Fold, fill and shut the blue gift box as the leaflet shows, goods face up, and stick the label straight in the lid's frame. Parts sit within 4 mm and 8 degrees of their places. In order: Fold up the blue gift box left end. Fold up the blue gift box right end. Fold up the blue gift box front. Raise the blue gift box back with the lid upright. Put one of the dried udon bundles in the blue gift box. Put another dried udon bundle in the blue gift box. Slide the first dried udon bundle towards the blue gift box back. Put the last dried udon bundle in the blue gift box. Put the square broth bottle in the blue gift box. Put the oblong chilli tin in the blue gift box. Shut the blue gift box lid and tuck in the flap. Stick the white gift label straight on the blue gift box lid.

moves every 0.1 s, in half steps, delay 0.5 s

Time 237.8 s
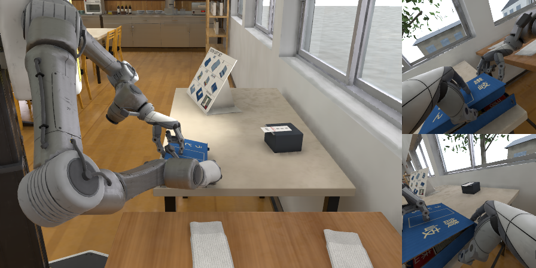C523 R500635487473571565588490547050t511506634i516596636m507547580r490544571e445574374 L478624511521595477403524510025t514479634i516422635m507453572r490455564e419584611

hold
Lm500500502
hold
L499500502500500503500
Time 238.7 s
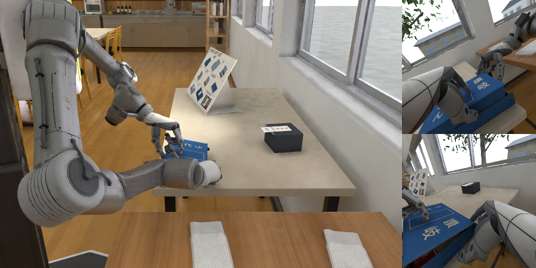C523 R500635487473571565588490547050t511506634i516596636m507547580r490544571e445574374 L478625511521595476403524510027t513480635i516421636m507453579r490457569e418584611

Rm499501501 L494498501500500503500
Lt500501500i500498500m500500502r500500501
hold
hold
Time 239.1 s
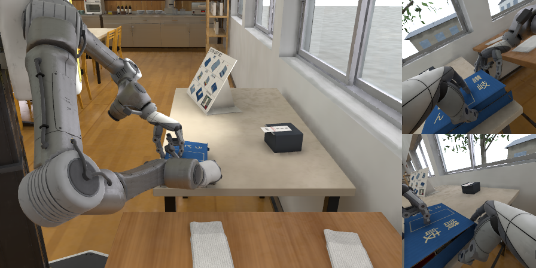C523 R500635488473571565588490547049t511506634i516596636m508546580r490544571e446574374 L478625511511597477402514513026t514479635i516420636m507453579r490457570e422581612

L499504502501502508500
L502508501503504517500
L502510501502504521500
L502506501503504520500
L499502502504504512500
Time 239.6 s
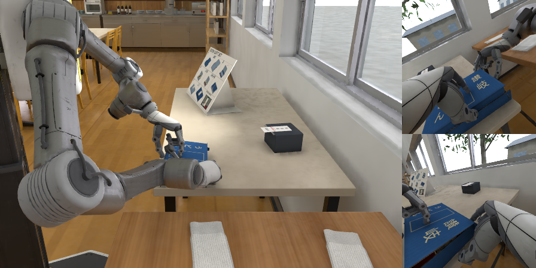C523 R500635488473571565588490547049t511506634i516596636m507547580r490544571e445574374 L477625511509597478402512513027t514480634i516419636m507453580r490457571e424580611

L497502500501502506500
hold
hold
Li501501500
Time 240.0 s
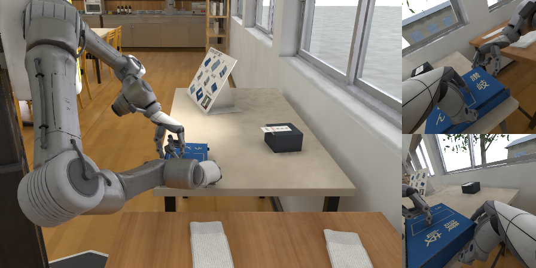C523 R500635488473571565588490547049t511506634i516596636m507547580r490544571e445574374 L477627511498598479401502515028t514480634i516418636m507453581r490457571e427577611

hold
hold
Rm499500500 L493494500496496488500e486512502
L491484499496494475500
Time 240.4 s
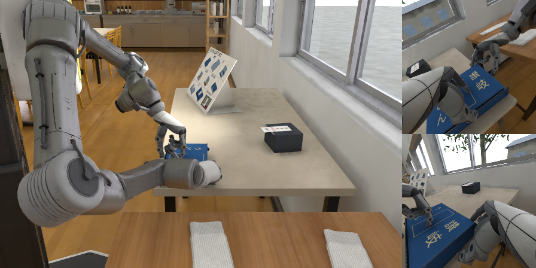C523 R500635488473571565588490547049t511506634i516596636m507547580r490544571e445574374 L477627512493598480401496517028t514480634i516418635m507453581r490457571e430575611

L493484500498496479500
L496492502498498489500i499500500
hold
Rm501500500 L497498500
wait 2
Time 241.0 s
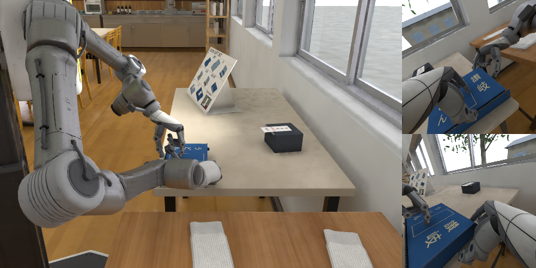C523 R500635488473571565588490547049t511506634i516596636m506547580r490544571e445574374 L477625511504598479401507514028t514480634i517419635m507453581r490457571e427577612

hold
L515478510501498488500t501495500i500504500
Rm500501500 L533460523500494476500t501492500i500507500
L553452535501492471500t502489500i500510500e497486518
L569452544504492471500t501495500i500505500e507476517
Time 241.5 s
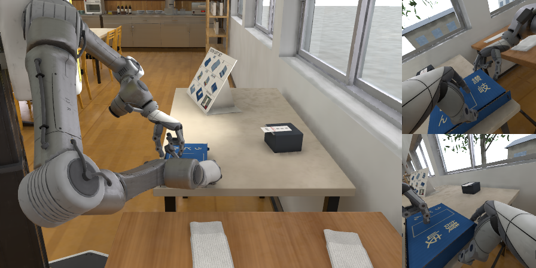C523 R500635488473571565588490547049t511506634i516596636m507547580r490544571e445574374 L477624511507597478401510513028t514480634i516419635m507453581r490457571e425579612

L586450551507490473500t501496500i500505500e516470516
L597452554509488477500t500495499i501506499m500500499e525466510
Rm500500501 L603454555514488483500t500499500i500502500e539458503
Rm500499501 L607458556519488491500t500496499i500504499e551448497
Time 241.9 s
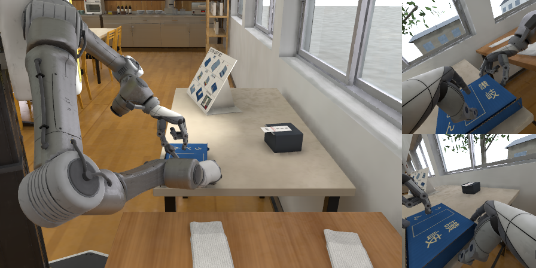C523 R500635488473571565588490547050t511506634i516596636m507547580r490544571e446574374 L483619515518596479403520511020t514474635i516424636m507453581r490457571e424579613

L612464557523490502500t500501500i500499500e562434492
L614472556524494512500i500499500m500500501e570418488
L616484557518504520500e562412492
L617490560509514521500e551416494
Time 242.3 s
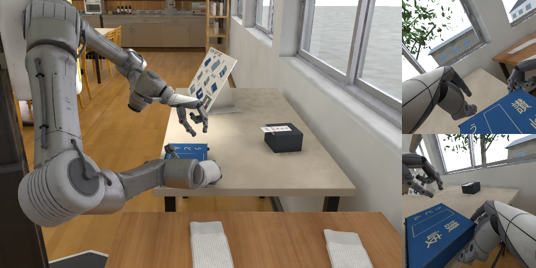C523 R500635488473571565588490547050t511506634i516596636m507548580r490544571e446574374 L503609526536592487407537505009t516468634i517431635m507453580r490457571e427572616

L613498565497520518500e534432497
L609508565488524514500e529444491
Rm500500499 L595516560483526507500
L577522550482526502500
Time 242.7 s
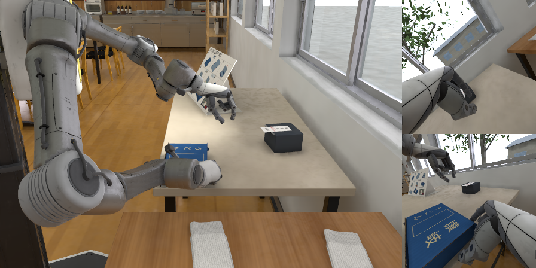C523 R500635488473571565588490547049t511506634i516596636m507547581r490544571e445574374 L528603539532595504406532507010t516468634i517431635m507453580r490457571e440558615

L549528535482520497500
Rm499500500 L527528521486514495500
L509522511491508496500
L502508504
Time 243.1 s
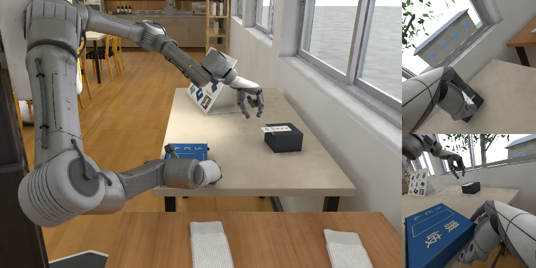C523 R500635488473571565588490547049t511506634i516596636m507547581r490544571e445574374 L552604552519598497404520521010t515468634i517430635m507453581r490457571e449542613

hold
Rm501500500 L496500502500500500500
hold
hold
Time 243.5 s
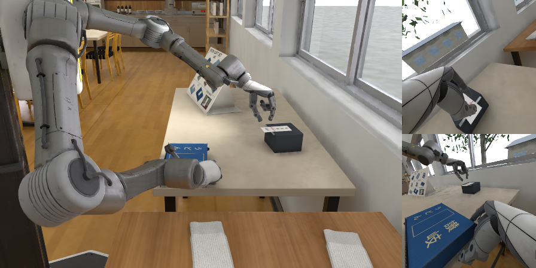C523 R500635488473571565588490547049t511506634i516596636m506547580r490544571e445574374 L563610558519597484408523532010t515468634i517430635m507453581r489457571e454538609

hold
hold
Rm500501501 L496498499
hold
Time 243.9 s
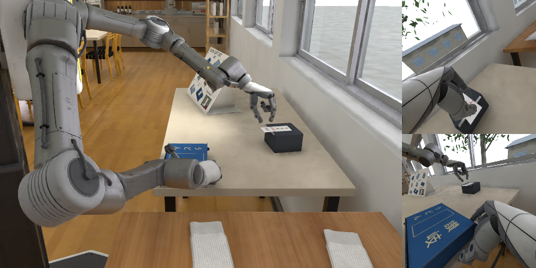C523 R500635488473571565588490547049t511506634i516596636m507547580r490544571e445574374 L563611558519597482408524532010t515468634i517430635m507453581r490457571e454538608

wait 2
Rm499500500 L492504501487494491500
L488508506475488480500
L485514514470484476500
L486514512468484475500
Rm501499500 L486514510468484475500
L488514511468482475500
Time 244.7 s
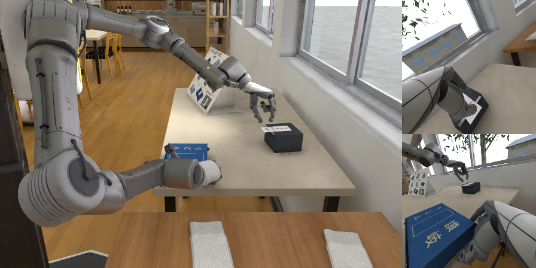C523 R500635488473571565588490547050t511506634i516596636m507548581r490544571e445574374 L563611557520596481408525532010t515468634i517430635m507453581r489457571e454538608

L488516511468482475500
Rm500500499 L488518511468482475500
L488518511470482474500
L489518509471482475500
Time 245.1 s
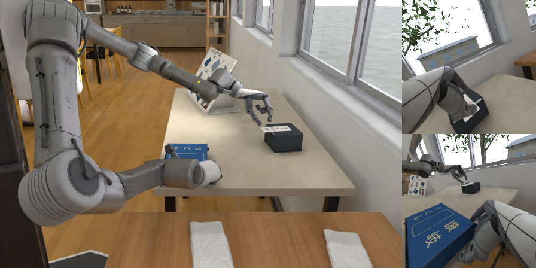C523 R500635488473571565588490547050t511506634i516596636m506548581r490544571e445574374 L561613559537586465412544514010t515468634i517430635m507453581r490457571e441563610

L490518507470482476500
L491518506472484478500
L497522505483490486500
L502524504
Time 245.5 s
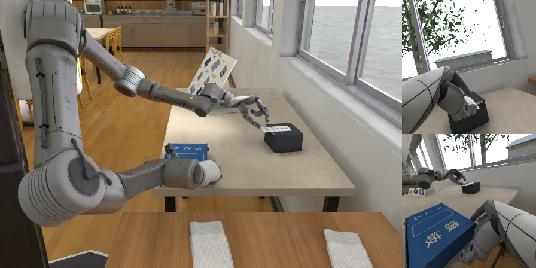C523 R500635488473571565588490547049t511506634i516596636m507547580r490544571e445574374 L560615560556568453420559492010t515468634i517430635m507453581r490457571e428586599

L509516504498498499500
Rm500500501 L515508503
L518500503
L517494504
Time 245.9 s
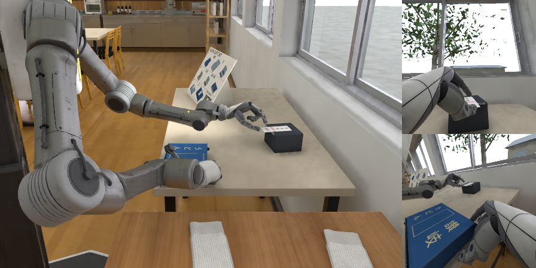C523 R500635488473571565588490547049t511506634i516596636m507547580r490544571e445574374 L559619562571548448432568471010t515468634i517430635m507453581r490457571e422597582

L509486504
L502482501
Rm499500500 L499480502
L500482500
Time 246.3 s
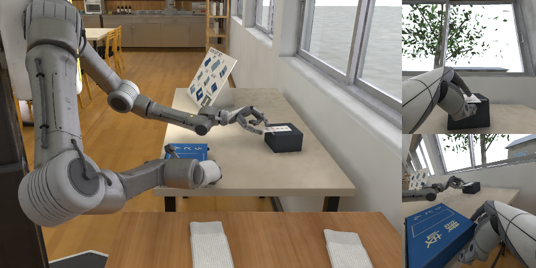C523 R500635488473571565588490547049t511506634i516596636m507547580r490544571e445574374 L562622562572547448433568469010t515468634i517430635m507453581r490457571e426596579

L499488502
hold
hold
L497498500
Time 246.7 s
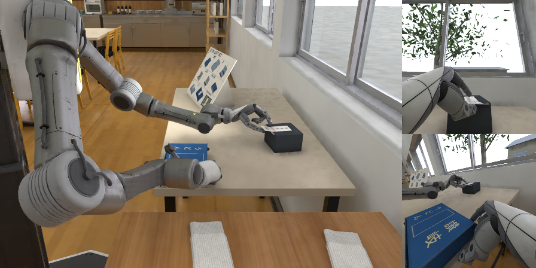C523 R500635488473571565588490547049t511506634i516596636m507547580r490544571e445574374 L564619563572547448433568469010t515468634i517430635m507453581r490457571e428594579

Rm501501500
hold
hold
Lt501497500i500502500
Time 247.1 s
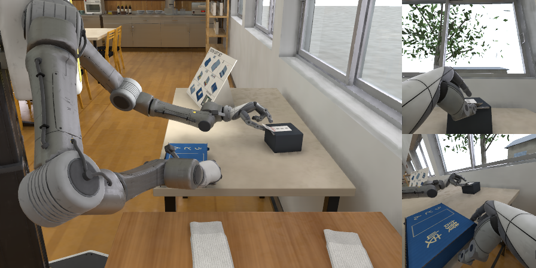C523 R500635488473571565588490547049t511506634i516596636m506547580r490544571e445574374 L565618563572547449433568469010t515468634i517430635m507453581r490457571e428594579

Lt501496500i500504500
Lt501496500
Rm500499500 Lt500496500i500504500
Lt500497500i500504500
Lt500497500i500504500
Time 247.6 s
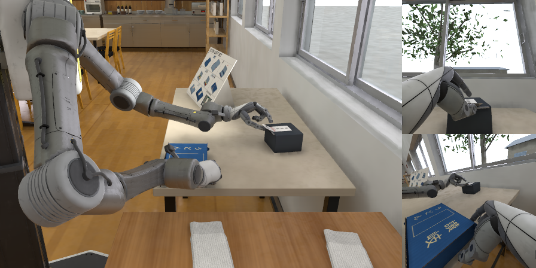C523 R500635488473571565588490547050t511506634i516596636m507548580r490544571e445574374 L565618563572547449433568469010t515468634i517430635m507453581r490457571e428594579

Rm499500500 Lt501497500i501504500
Lt501497500i501504500
Lt501497500i501504500
Lt500497500i500504500
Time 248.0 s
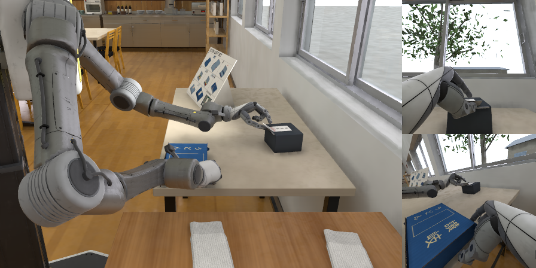C523 R500635488473571565588490547050t511506634i516596636m507548580r490544571e445574374 L565618563572547449433568469004t516464634i517434635m507453581r490457571e428594579

Lt500497500i500504500
Lt500497500i500504500
Lt500496500i500501500
Rm501500500 Lt501489496i502513495m500500498r500500499
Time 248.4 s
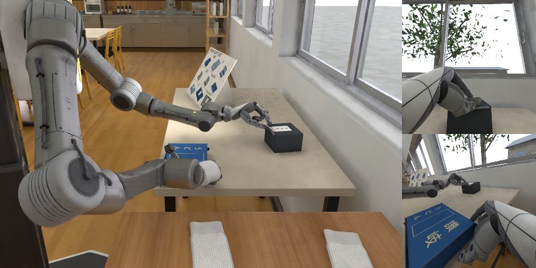C523 R500635488473571565588490547049t511506634i516596636m506547580r490544571e445574374 L565618563572547449433568469000t517460634i518439635m507453581r490457571e428594579

Lt502476489i505526487m500500496r500500497
Lt504465481i507534480
Lt505464481i507531481m500500496r500500497
Lt505465482i507533481m500500497r500500497
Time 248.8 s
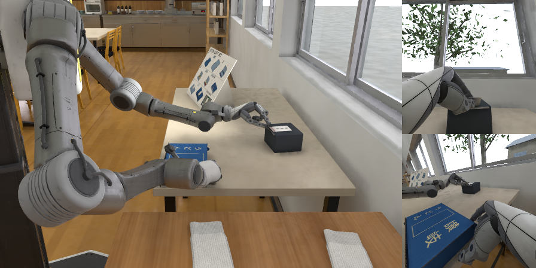C523 R500635488473571565588490547049t511506634i516596636m506547580r490544571e445574374 L565618563572547449433568469000t517457634i518442636m507453581r489457571e428594579

Lt504466482m500500497r500500497
L496496502t504466482m500500497r500500497
Lt504466482m500500497r500499497
Rm499500500 Lt504466482m500500497r500499497
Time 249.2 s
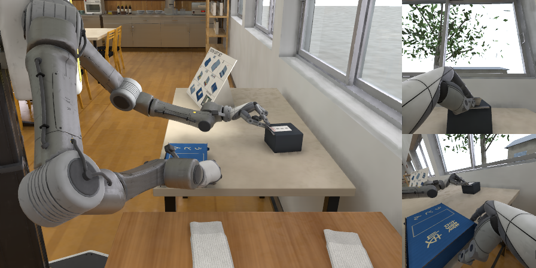C523 R500635488473571565588490547049t511506634i516596636m507547580r490544571e445574374 L565618563572547449433568469000t517456634i518446635m507453577r490457569e428594579

Lt504466482m500500497r500499497
Lt504466482m500499497
L496496502t504466482r500499498
L494492501t504466482m500499498
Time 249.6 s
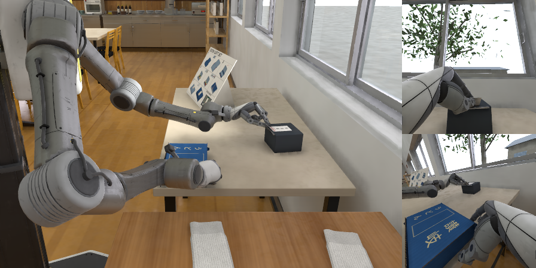C523 R500635488473571565588490547049t511506634i516596636m507547580r490544571e445574374 L565618563572547449433568469000t518455634i518445635m507453573r490457565e428594579

Rm501500500 L490490500t504466482r499498499
L490488500t504466482i507534480
L493484500t504466482
L496482499t504466482
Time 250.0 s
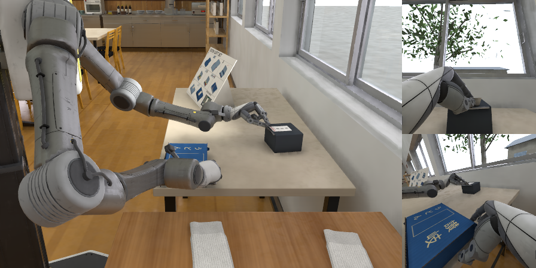C523 R500635488473571565588490547049t511506634i516596636m506547580r490544571e445574374 L565618563572547449433568469000t518455634i518445635m507453569r489455561e428594579

L497478500t504466482
L506468502t504466482
L515458503t504466482
L519454504t504466482
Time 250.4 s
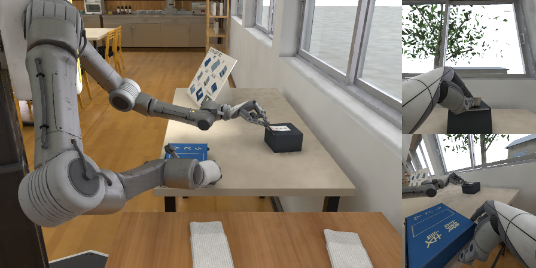C523 R500635488473571565588490547049t511506634i516596636m507547580r490544571e445574374 L564616563572547449433568469000t518455634i518445635m507452568r489453560e426595580

Rm499500500 L518450503t504466482
L515444503t504466482
L509446504t504466482
L505460503t504466482
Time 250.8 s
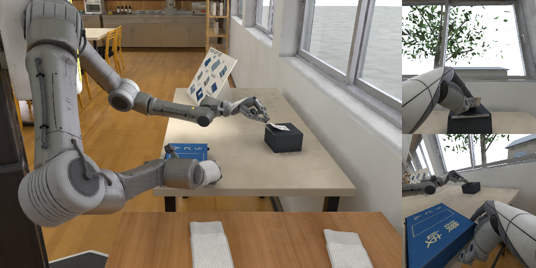C523 R500635488473571565588490547049t511506634i516596636m507547580r490544571e445574374 L564612563572547449433568469000t518455634i518445635m507452568r489453560e426595581

L500480503t505466482
Lt505466482
Rm501500500 Lt505466482
Lt505466482
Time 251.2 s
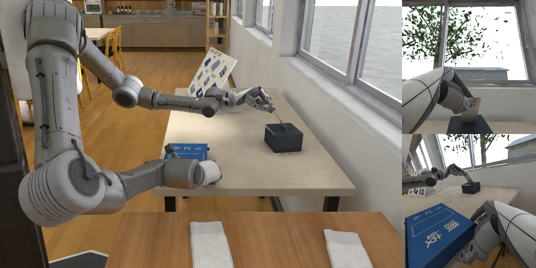C523 R500635488473571565588490547049t511506634i516596636m506547580r490544571e445574374 L569601563572547448433568469000t518455634i518445635m507452568r489453560e429592583

Lt505466482
Lt505466482
Lt505466482
Lt505466482
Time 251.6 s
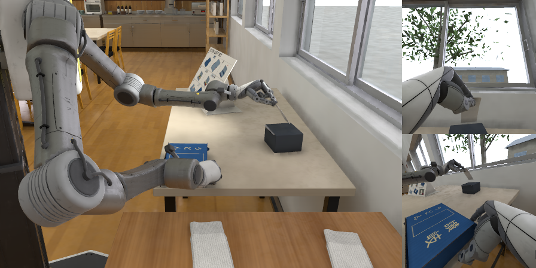C523 R500635488473571565588490547049t511506634i516596636m506547580r490544571e445574374 L570596564572547449433568469000t518455634i518445635m507452568r489453560e430591584

Lt505466482
L486492495500504503500t505466482
L463480486503510510500t505466482
Rm499500500 L437472475507514515500t505466482
L416470463512516518500t505466482
L401478450513518519500t505466482
L393488437516518519500t505466482
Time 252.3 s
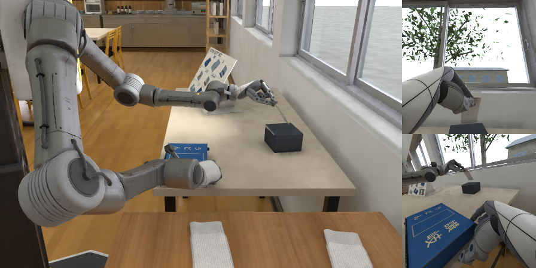C523 R500635488473571565588490547049t511506634i516596636m507547580r490544571e445574374 L570596564571547448433568469000t518455634i518445635m507452568r489453560e430591584

L388500430514514512500t505466482e446508538
L385512426506508502500t505466482e431538498
L384518428499504494500t505466482e413560463
Rm501500500 L384520428494504491500t505466482e401566442
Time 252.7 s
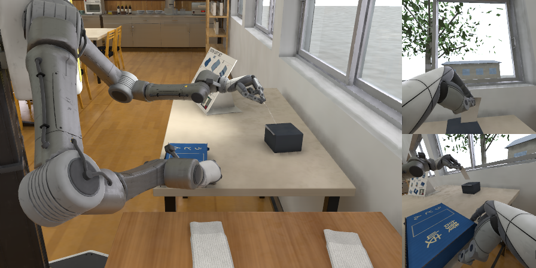C523 R500635488473571565588490547049t511506634i516596636m506547580r490544571e445574374 L555592557561558446423561480000t518455634i518445635m507452567r489453560e422591596

L385522431491502491500t505466482
L385522434490502490500t505466482
L391520440488502489500t505466482
L400520447488502489500t505466482
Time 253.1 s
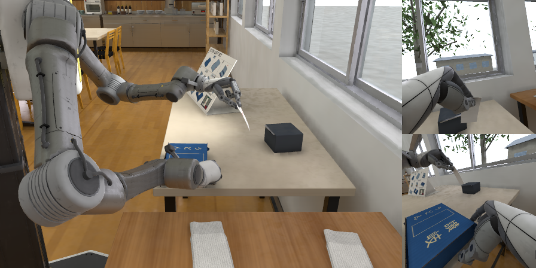C523 R500635488473571565588490547049t511506634i516596636m506547580r490544571e446574374 L531593542553565447419558490000t518455634i518445635m507452567r489453560e409595602

L416522453488502489500t505466482
Rm499500500 L433524463488502489500t505466482
L453520477490502490500t505466482
L475512490t505466482
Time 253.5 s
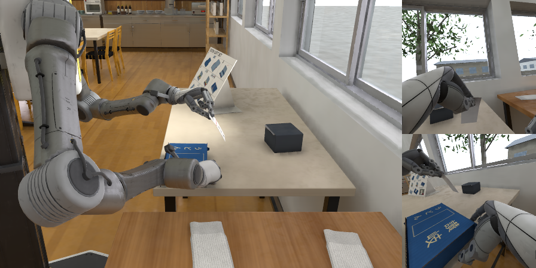C523 R500635488473571565588490547049t511506634i516596636m507547580r490544571e446574374 L507598528557559443423563487000t518455634i518445635m507452567r489453560e385609587

L491504496t505466482
Lt505466482
Lt505466482
L496498502498500499500t505466482
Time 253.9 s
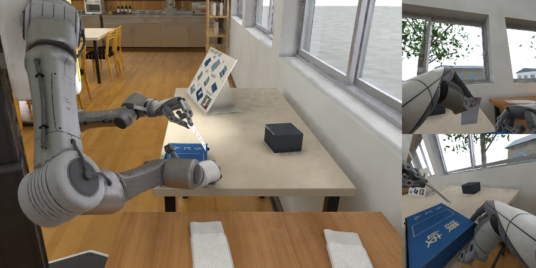C523 R500635488473571565588490547049t511506634i516596636m507547580r490544571e446574374 L491602518561549438428567482000t518455634i518445635m507452567r489453560e364614572

Rm501500501 Lt505466482
Lt505466482
Lt505466482
Lt505466482
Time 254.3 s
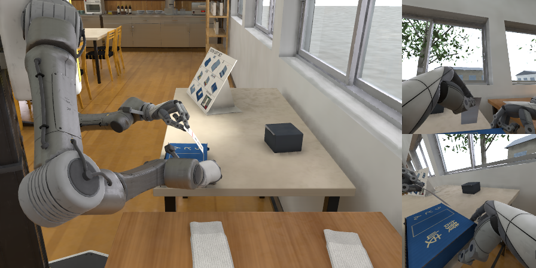C523 R500635488473571565588490547049t511506634i516596636m506547580r490544571e446574374 L489603517561548437429568482000t518455634i518445635m507452567r489453560e360614569

Lt505466482
L500498500t505466482
Rm499500500 L500500500t505466482
Lt505466482
Lt505466482
Rm500500499 Lt505466482
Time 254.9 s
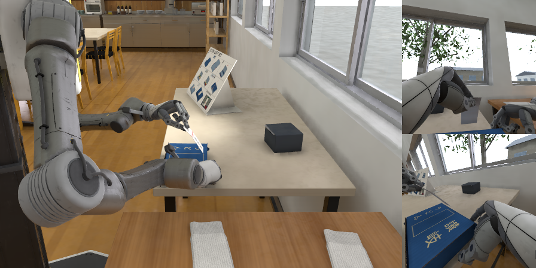C523 R500635488473571565588490547049t511506634i516596636m507547581r490544571e446574374 L489603517562547437429568481000t518455634i518445635m507452567r489453560e359614569

Lt505466482
L494506501t505466482
L490516503502502501500t505466482
L490520503t505466482
L492518504501502498500t505466482
L493512503t505466482
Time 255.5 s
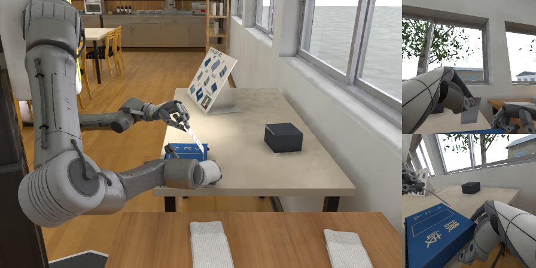C523 R500635488473571565588490547049t511506634i516596636m506547580r490544571e446574374 L490603517562547437429568481000t518455634i518445635m507452567r489453560e360614569

Rm500500501 Lt505466482
Lt505466482
Lt505466482
Lt505466482
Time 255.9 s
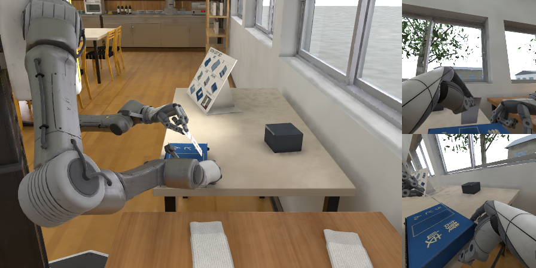C523 R500635488473571565588490547049t511506634i516596636m507547580r490544571e446574374 L488607518561548437429568482000t518455634i518445635m507452567r489453560e358613570

Lt505466482
Rm500501500 Lt505466482
Lt505466482
Lt506466482
L499502502t506466482
L500504503t506466482
L500504503t506466482
L499504502t506466482
Rm500499501 Lt506466482
Lt506466482
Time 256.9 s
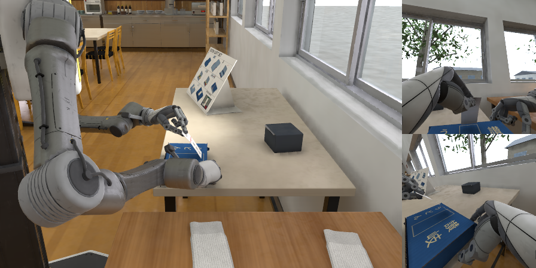C523 R500635488473571565588490547050t511506634i516596636m507548580r490544571e446574374 L488608518561547436429568483000t518455634i518445635m507452567r489453560e358613570

Lt506466482
Lt506466482
Lt506466482
Rm500500499 Lt506466482
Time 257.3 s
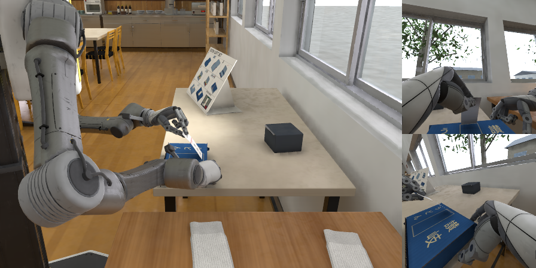C523 R500635488473571565588490547050t511506634i516596636m507548580r490544571e446574374 L488609518561547436429568483000t518455634i518445635m507452567r489453560e358613570

Lt506466482
Lt506466482
L499498502t506466482
L502500501t506466482
L500504500t506466482
L493508500t506466482
Rm500501500 L484510501t506466482
L479514502t506466482
L477518501t506466482
L480520501
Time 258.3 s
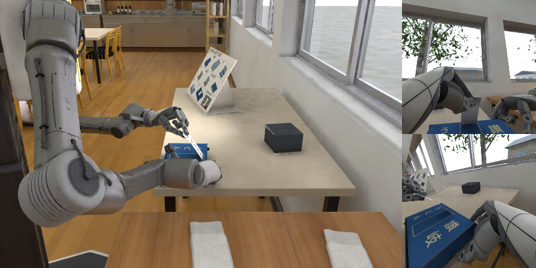C523 R500635488473571565588490547049t511506634i516596636m507547580r490544571e446574374 L489609518561547436429568483000t518455634i518445635m507452567r489453560e358613570

L482522502
L482524502
Rm500499500 L484522501
L490518500
